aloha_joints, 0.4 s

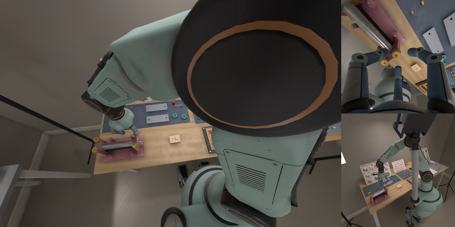R joints -53 19 109 -8 47 128, 261 361 174, -1 0 -100, 35 -94 0, 48, tips 0 -32 146, 28 16 147, -28 16 146. Torso joints 267. Base. Camera 37 201 694, 47 -7 -88, -14 -99 0
[-0.927, 0.328, 1.909, -0.147, 0.828, 2.231, 0.34, 0.000, -0.032, 0.146, 0.028, 0.016, 0.147, -0.028, 0.016, 0.146, 0.267, 0.000, 0.000, 0.000]

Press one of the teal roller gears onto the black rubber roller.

[-0.729, 0.279, 2.078, -0.151, 0.687, 2.469, 0.34, 0.000, -0.032, 0.146, 0.028, 0.016, 0.147, -0.028, 0.016, 0.146, 0.267, 0.000, 0.000, 0.000]
